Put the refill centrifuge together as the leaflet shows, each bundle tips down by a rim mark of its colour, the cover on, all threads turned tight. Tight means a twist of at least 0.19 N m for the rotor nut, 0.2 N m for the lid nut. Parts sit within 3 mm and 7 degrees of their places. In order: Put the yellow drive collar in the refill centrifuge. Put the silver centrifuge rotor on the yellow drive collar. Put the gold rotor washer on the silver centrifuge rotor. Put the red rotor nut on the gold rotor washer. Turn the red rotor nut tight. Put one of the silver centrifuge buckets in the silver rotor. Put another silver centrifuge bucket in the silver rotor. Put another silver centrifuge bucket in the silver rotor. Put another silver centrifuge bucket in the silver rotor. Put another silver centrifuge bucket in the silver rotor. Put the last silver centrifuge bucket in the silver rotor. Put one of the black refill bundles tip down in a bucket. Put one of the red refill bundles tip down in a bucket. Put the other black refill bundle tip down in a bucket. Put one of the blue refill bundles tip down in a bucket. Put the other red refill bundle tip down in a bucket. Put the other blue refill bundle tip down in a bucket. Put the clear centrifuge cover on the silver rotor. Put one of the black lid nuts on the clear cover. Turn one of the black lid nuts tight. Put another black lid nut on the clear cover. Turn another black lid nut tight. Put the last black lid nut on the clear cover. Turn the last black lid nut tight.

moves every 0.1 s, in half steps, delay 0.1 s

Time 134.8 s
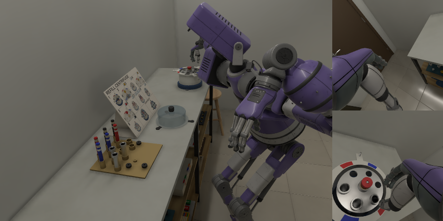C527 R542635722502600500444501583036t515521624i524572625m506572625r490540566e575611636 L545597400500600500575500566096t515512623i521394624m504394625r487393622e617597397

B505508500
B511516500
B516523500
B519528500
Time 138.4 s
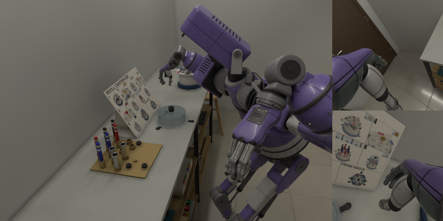C527 R486638623501600501422501562036t515521624i524572625m506572625r490540566e567631604 L537597374500600500575500566096t515512623i521394624m504394625r487393622e610597371

R450504407498488501500e463480515
R451504406500488500500
R453504404500488500500
R455504407498490501500
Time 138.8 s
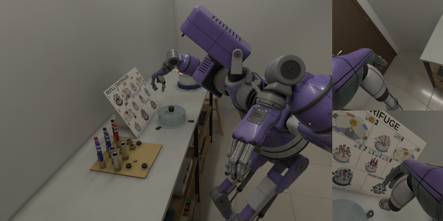C527 R474639601501600501416500555036t515521624i524572625m506572625r490540566e559628608 L537597374500600500575500566096t515512623i521394624m504394625r487393622e610597371

R457504406497490500500
R458504405497490500500
R460504404498488501500
R459506402498488501500
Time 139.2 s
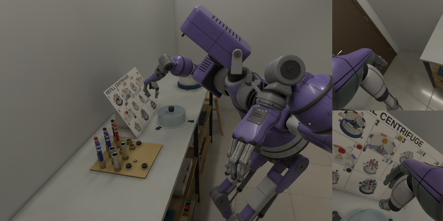C527 R465640580501600501413501548036t515521624i524572625m506572625r490540566e544620610 L537597374500600500575500566096t515512623i521394624m504394625r487393622e610597371

R461506402498490501500
R461504402498490501500
R463502404500488500500
R465504400500488500500
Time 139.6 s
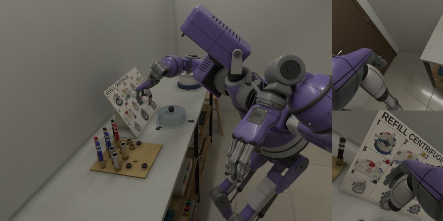C527 R456642558501600501409500541036t515521624i524572625m506572625r490540566e526606609 L537597374500600500575500566096t515512623i521394624m504394625r487393622e610597371

R466504399498490501500e410420450
R467504403497490500500e418438443
R467504400497488500500e419442429
R467506400498488501500e425450424
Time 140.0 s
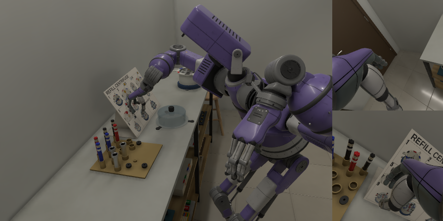C527 R449642536501600501406501534036t515521624i524572625m506572625r490540566e506588598 L537597374500600500575500566096t515512623i521394624m504394625r487393622e610597371

R469506399498490501500
R470504400498490501500
R469504402498488501500
R470506400498488501500
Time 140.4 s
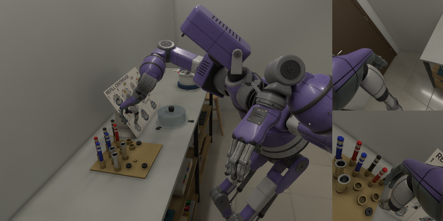C527 R442644514501600501403501526036t515521624i524572625m506572625r490540566e490578580 L537597374500600500575500566096t515512623i521394624m504394625r487393622e610597371

R472508406498490501500
R474512415498492501500e465502423
R482522437498494501500e473514442
R491528466500496500500
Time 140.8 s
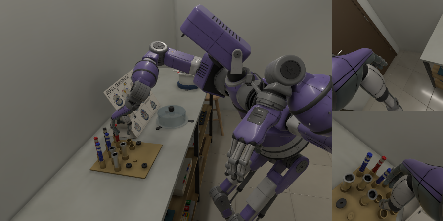C527 R436646494501600500402501519036t515521624i524572625m506572625r490540566e481576561 L537597374500600500575500566096t515512623i521394624m504394625r487393622e610597371

R495518488
hold
hold
hold
hold
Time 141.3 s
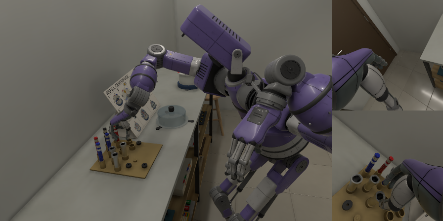C527 R435650491501600500402501518036t515521624i524572625m506572625r490540566e478578557 L537597374500600500575500566096t515512623i521394624m504394625r487393622e610597371

R498518501500500503500
R500536503
R500542503
R498534501
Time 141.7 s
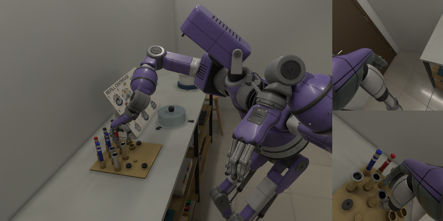C527 R435655492499600500402499518036t515521624i524572625m506572625r490540566e478580556 L537597374500600500575500566096t515512623i521394624m504394625r487393622e610597371

R500520500
hold
hold
hold
Rt500505500i500495500m500495500
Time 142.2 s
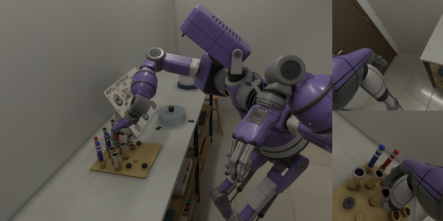C527 R435658492499600500402499518036t515521624i524572625m506572625r490540566e477582556 L537597374500600500575500566096t515512623i521394624m504394625r487393622e610597371

hold
Rt500505500i500495500m500495500
Rt500504500i500494500m500495500
Rt500499500i500494500m500495500
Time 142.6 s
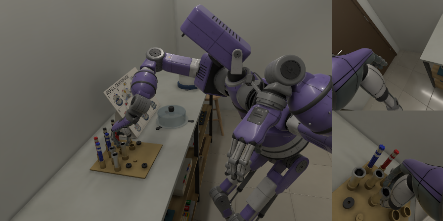C527 R435658492499600500402499518027t515525625i524567626m506567625r490540566e477582556 L537597374500600500575500566096t515512623i521394624m504394625r487393622e610597371

Rt500502500i500499500m500499500
Rt501512497i499497498m500497498r500500499
Rt502522494i499493497m500494497r500500497
Rt502525492i498489496m500490495
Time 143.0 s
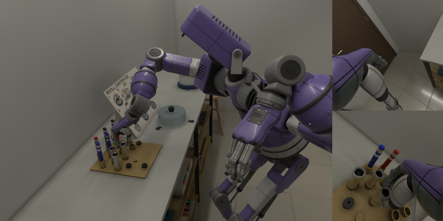C527 R435658492499600500402499518024t515526624i524566625m506565625r490540565e477582556 L537597374500600500575500566096t515512623i521394624m504394625r487393622e610597371

Rt502522493r500500497
Rt502522493i498488497m499489496r500500497
hold
Rr500500497
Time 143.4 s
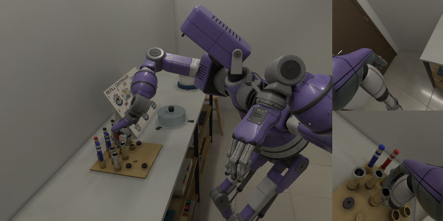C527 R435658492499600500402499518022t515528624i524565625m506565625r490540561e477582556 L537597374500600500575500566096t515512623i521394624m504394625r487393622e610597371

hold
Rr500501497
R500484500
R500452500
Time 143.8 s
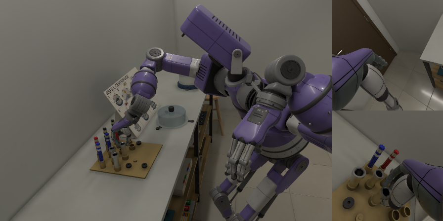C527 R435658492500600500402500518022t515527624i524565626m505565625r490541558e477582556 L537597374500600500575500566096t515512623i521394624m504394625r487393622e610597371

R500424500r500501499
R500410500
R500416500e516466513
R500436500t501522493i498488496r500501499e510480510
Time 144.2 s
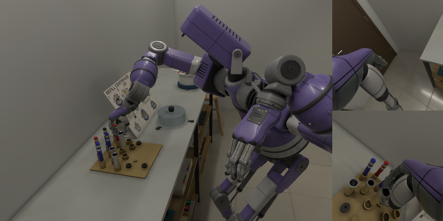C527 R435641492499600500402499518022t515528624i524565626m505565625r490542557e480574558 L537597374500600500575500566096t515512623i521394624m504394625r487393622e610597371

R500458500
R499482498
R499496498
hold
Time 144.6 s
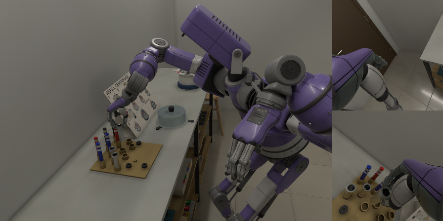C527 R435634492499600500402499518022t515527624i524565625m505565625r490543556e481571559 L537597374500600500575500566096t515512623i521394624m504394625r487393622e610597371

hold
B499498499
B494495495
B488489489
B482483483
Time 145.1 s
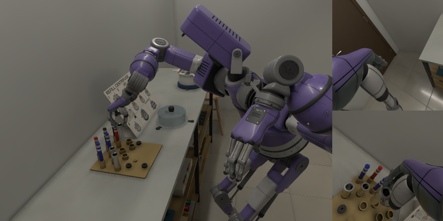C527 R435634495500600500402500519022t515527624i524565625m505565625r490543556e482571561 L537597376500600500576500566096t515512623i521394624m504394625r487393622e610597372

B477478479
R501500504 B472474475
B468470471
B466469468
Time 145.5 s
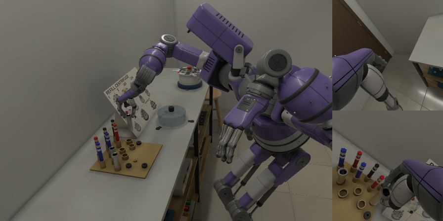C527 R443634519500600500403500526022t515527624i524565625m505565625r490543556e493571579 L536597393500600500580500560096t515512623i521394624m504394625r487393622e609597382

B465467467
B464467466
B463466466
B464467467
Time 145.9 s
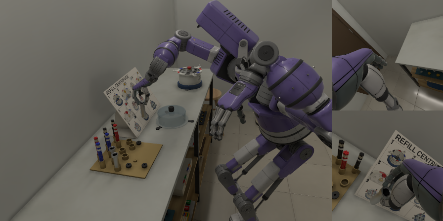C527 R457634552500600500407500536022t515527624i524565625m505565625r490543556e512571606 L536597417500600500586500552096t515512623i521394624m504394625r487393622e608597399

B467470470
B471474473
B475477476
B481481482
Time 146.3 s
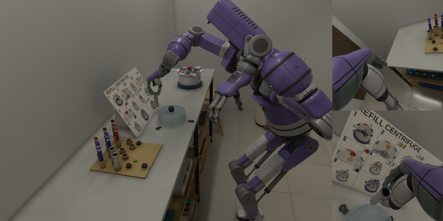C527 R473634580499600500410499544022t515527624i524565625m505565625r490543556e533571629 L540597438500600500590500544096t515512623i521394624m504394625r487393622e608597414

B486486487
B492492492
hold
hold
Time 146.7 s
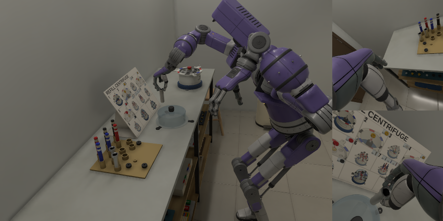C527 R479634590499600500412499547022t515527624i524565625m505565625r490543556e544571640 L541597447500600500591500540096t515512623i521394624m504394625r487393622e609597421

hold
hold
hold
hold
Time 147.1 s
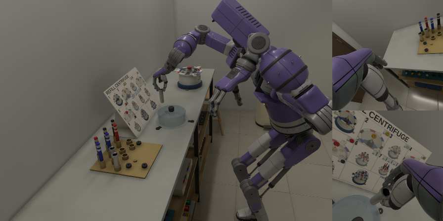C527 R479634590499600500412499547022t515527624i524565625m505565625r490543556e543571639 L541597446500600500591500540096t515512623i521394624m504394625r487393622e609597421

hold
R513496531500498500500
R525492565
R534490589500496500500
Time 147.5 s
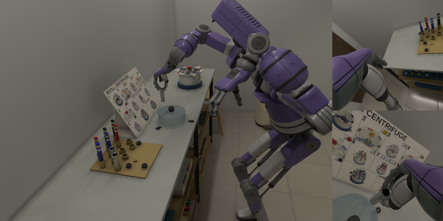C527 R480633594499600500411499546022t515527624i524565625m505565625r490543556e545571642 L541597446500600500591500540096t515512623i521394624m504394625r487393622e609597421

R537488596
R537488599500496500500
R540488602500496500500e587542571
R538488600500496497500e582548559
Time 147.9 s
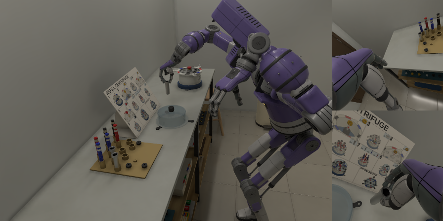C527 R489631616499600500410499544022t515527624i524565625m505565625r490543556e561575658 L541597446500600500591500540096t515512623i521394624m504394625r487393622e609597421

R538488603502496499500
R538490600500496500500
R540488599500496500500
R540488602502496499500
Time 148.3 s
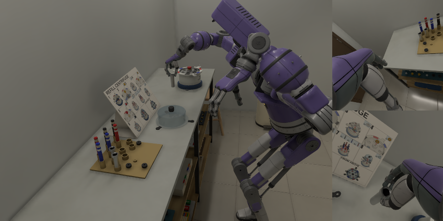C527 R497628638499600500409499541022t515527624i524565625m505565625r490543556e580586670 L541597446500600500591500540096t515512623i521394624m504394625r487393622e609597421

R538488600502496499500
R537488602500496500500
R538488603502496499500
R538488600502496499500
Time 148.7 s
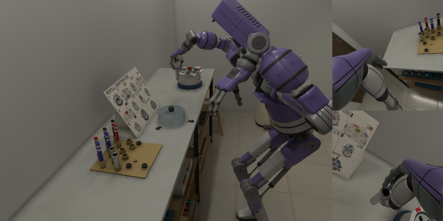C527 R506626661499600500407499538022t515527624i524565625m505565625r490543556e596600674 L541597446500600500591500540096t515512623i521394624m504394625r487393622e609597421

R538488600500496500500
R540488602502496499500e527522498
R538488600502496499500
R538488600502496499500
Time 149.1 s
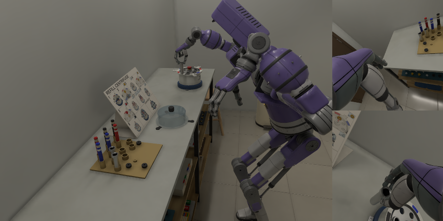C527 R515623683500600500406500534022t515527624i524565625m505565625r490543556e604608674 L541597447500600500591500540096t515512623i521394624m504394625r487393622e609597421

R538486600502496499500
R538490600502496499500
R537488602501496502500
R538492600502496499500
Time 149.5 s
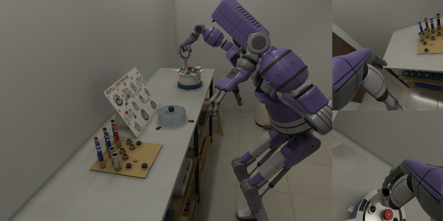C527 R523620706500600499405500531022t515527624i524565625m505565625r490543556e605609673 L541597446500600500591500540096t515512623i521394624m504394625r487393622e609597421

R538496600502496499500
R533514591503496500500
R529530580503496500500
R520542556
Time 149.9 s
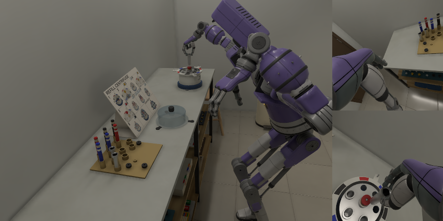C527 R531622726499600499404500528022t515527624i524565625m505565625r490543556e601605674 L541597446500600500591500540096t515512623i521394624m504394625r487393622e609597421

R507544525
R501530507
hold
hold
